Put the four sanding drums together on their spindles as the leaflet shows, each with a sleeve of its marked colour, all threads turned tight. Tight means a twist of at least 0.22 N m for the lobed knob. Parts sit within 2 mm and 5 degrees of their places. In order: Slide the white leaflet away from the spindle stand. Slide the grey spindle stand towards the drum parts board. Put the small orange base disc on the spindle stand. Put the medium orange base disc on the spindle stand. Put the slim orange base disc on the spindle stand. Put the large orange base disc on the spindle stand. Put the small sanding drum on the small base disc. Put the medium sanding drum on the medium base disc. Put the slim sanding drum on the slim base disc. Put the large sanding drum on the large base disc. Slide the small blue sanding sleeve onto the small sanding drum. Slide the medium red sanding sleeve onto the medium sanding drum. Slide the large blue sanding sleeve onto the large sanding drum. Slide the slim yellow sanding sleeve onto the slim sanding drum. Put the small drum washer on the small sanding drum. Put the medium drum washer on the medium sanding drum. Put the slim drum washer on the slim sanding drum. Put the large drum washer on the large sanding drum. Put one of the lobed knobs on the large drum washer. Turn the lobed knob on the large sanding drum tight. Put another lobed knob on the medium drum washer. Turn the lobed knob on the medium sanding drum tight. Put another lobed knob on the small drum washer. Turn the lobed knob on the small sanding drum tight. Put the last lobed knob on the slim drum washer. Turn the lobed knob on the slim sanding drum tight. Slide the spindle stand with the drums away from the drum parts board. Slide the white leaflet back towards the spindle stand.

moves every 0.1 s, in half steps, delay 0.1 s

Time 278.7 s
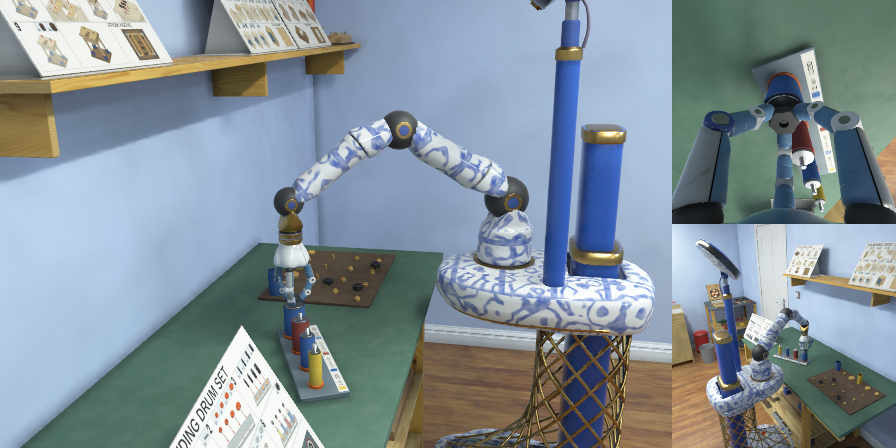C516 R471665643501600501578499437024t500480646i518510645m483511646e539561661

R502498500500616500500t500517492i480489488m521487487
R502498500500618500500t500518491i478488487m522485486e506500464
R500498500500618500500t500519491m523485485
R500498500500618500500t500518491
R500498502500618500500m522486486
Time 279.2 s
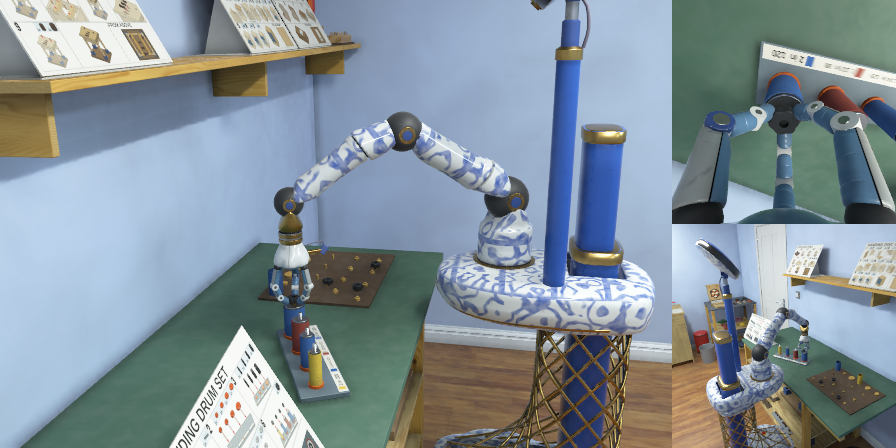C516 R471665643501600500482501402023t500480646i517509645m483510646e540561653

R500498502500618500500t500517491i479489488
R500498500500618500500
R500498500500618500500e506508466
R500498500500618500500
R500498500500618500500
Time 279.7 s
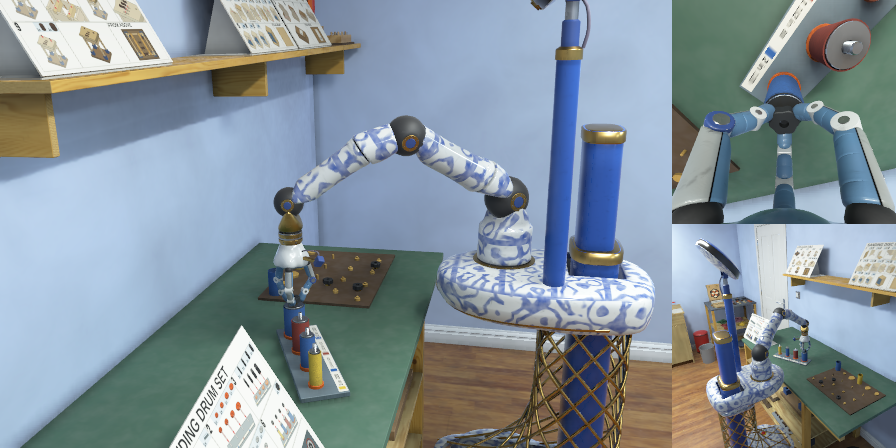C516 R471665643501600500408501460023t500481646i517510645m483510646e542562645

R500498502500618500500
R500498502500618500500
R502498500500618500500
R502498500500618500500e508514467
R500498500500616500500
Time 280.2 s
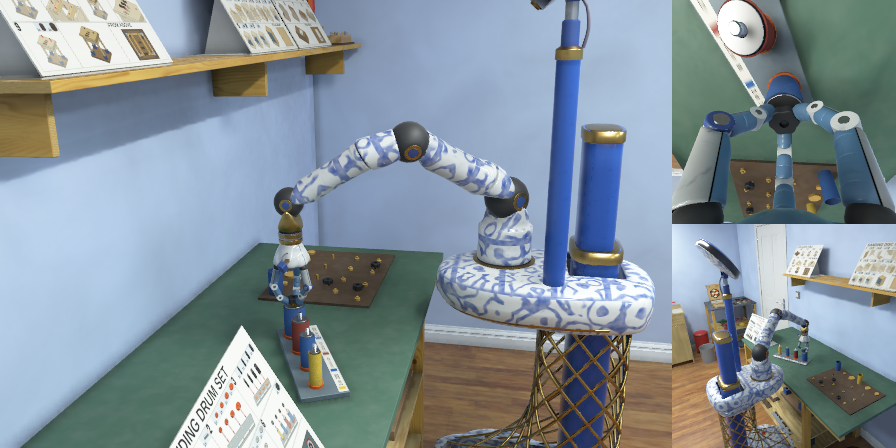C516 R471665643501600500430501571023t500481646i517510645m483511646e543565638

R500498502500618500500m521485486
R500498502500618500500
R502498500502618500500
R502498500502618500500e507520469
R502498500500614500500
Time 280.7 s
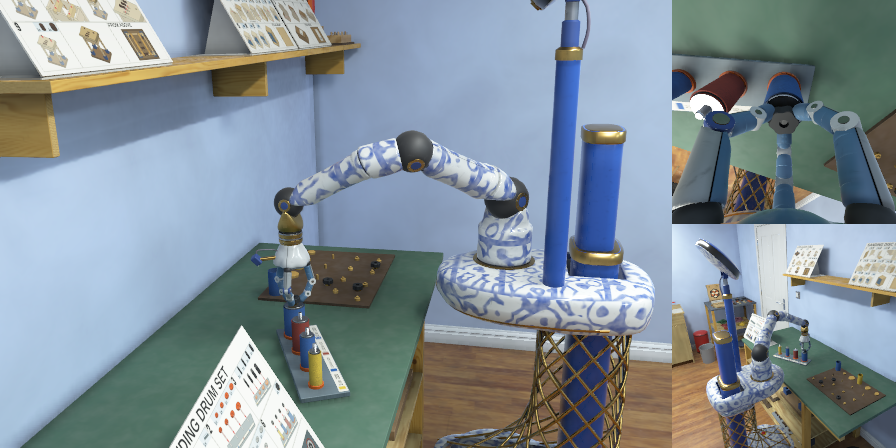C516 R471665643501600500530499595023t500480646i517509645m483510646e544569631

R502498500500594500500
R500498500500568500500
R500498500500536500500
Rt500516493i481491490m519486488
R502498500500502500500t500512495i485494493m515488491
